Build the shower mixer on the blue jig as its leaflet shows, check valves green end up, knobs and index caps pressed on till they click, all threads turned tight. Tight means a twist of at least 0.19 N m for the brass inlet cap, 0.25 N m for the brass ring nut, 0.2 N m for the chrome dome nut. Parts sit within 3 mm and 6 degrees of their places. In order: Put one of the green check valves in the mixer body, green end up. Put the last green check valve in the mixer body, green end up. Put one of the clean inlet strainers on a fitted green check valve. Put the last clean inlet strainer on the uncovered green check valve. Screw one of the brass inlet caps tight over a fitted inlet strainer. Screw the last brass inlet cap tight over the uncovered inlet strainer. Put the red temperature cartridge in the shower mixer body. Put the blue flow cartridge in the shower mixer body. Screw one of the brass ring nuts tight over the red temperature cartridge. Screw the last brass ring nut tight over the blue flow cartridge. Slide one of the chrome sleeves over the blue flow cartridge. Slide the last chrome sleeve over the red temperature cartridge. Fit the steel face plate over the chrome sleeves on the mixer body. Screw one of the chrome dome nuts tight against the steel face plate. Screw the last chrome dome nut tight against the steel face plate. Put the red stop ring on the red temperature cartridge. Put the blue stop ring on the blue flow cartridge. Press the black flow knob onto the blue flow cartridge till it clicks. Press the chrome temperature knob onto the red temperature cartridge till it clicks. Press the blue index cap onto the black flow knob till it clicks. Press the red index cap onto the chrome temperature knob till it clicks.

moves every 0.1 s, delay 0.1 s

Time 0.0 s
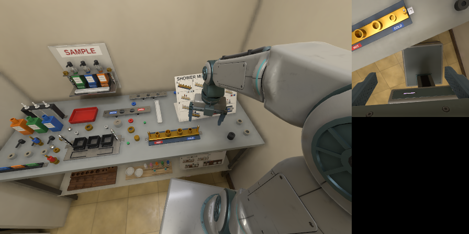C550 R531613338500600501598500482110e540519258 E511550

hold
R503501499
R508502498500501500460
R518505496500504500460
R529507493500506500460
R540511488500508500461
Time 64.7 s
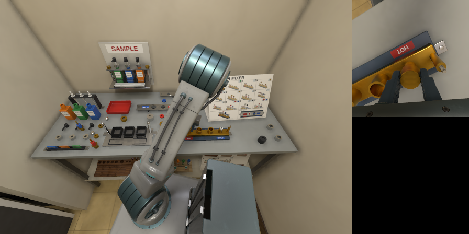C549 R521669372500600500408500539031e516541319 E423549

R500500500500555500500
R500500500500556500500
R500500500500556500500
R500500500500556500500
R500500500500556500500
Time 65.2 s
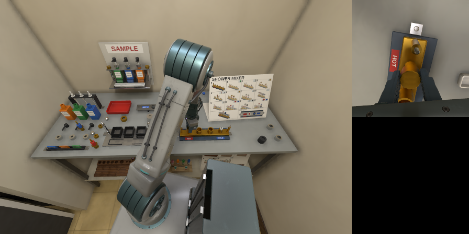C549 R521669372500600501482499598031e508539323 E423549

R500500500500556500500
R500500501500556500500
R500500501499556500500
R500500501499556500500
R500500501500556500500
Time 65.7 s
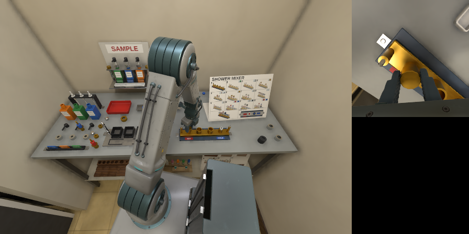C549 R521669372500600501574500567031e499539327 E423549

R500500501500556500500
R500500501500556500500
R501500501500556500500
R501500501500556500500
R501500501500556500500
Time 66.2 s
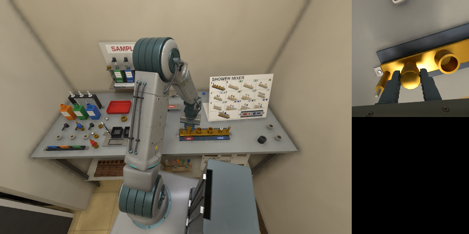C549 R521669372500600501596500472031e489540331 E423549

R501500500500556500500
R501500500500556500500
R501500500500556500500
R501499500500556500500
R501499500500556500500
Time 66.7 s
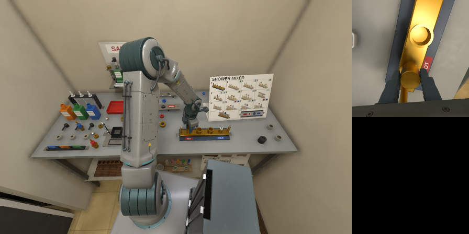C549 R521669372500600501527501404031e479542336 E423549

R501499500500556500500
R501499500500556500500e482509509
R501500500500556500500
R501500500500556500500
R500500500500556499500
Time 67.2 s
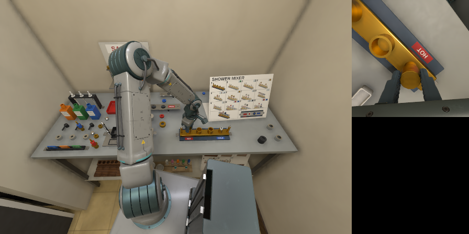C549 R521669372500600501432500426031e469547341 E423549

R500500500500556499500
R500500500500556500500
R500499500500556500500
R500499500500556500500
R500499500500552500500
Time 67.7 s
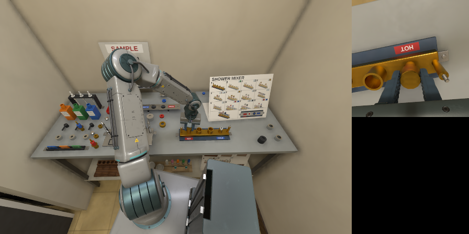C549 R521669372500600501402500519031e459554346 E423549

R500499500500534500500
hold
hold
hold
R500499500500500500510
hold
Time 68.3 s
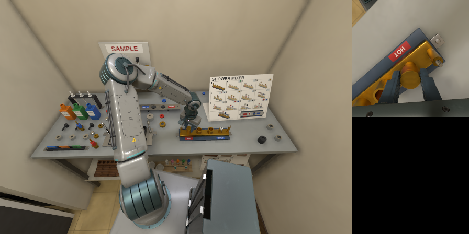C549 R521669372500600501417500556031e454559348 E423549

hold
hold
R500500500500488500500
R500500500500466500500
R500500499500450500500
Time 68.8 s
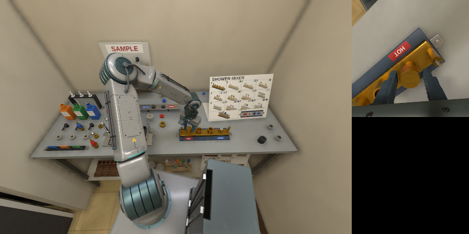C549 R521669372500600501414500551041e455558348 E423549

R501500499500445500500
R501500500500444500500
R501500501500444500500
R500500500500444500500
R500499499500444500500
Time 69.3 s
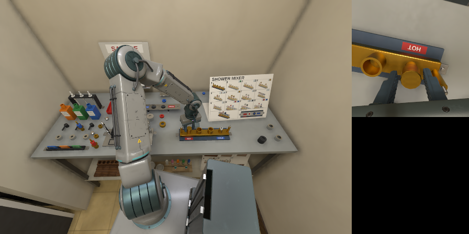C549 R521669372500600501409500458041e464550343 E423549

R500499500500444500500
R500500500500444500500
R500500500500444500500
R500500500500444500500
R500500500499444500500
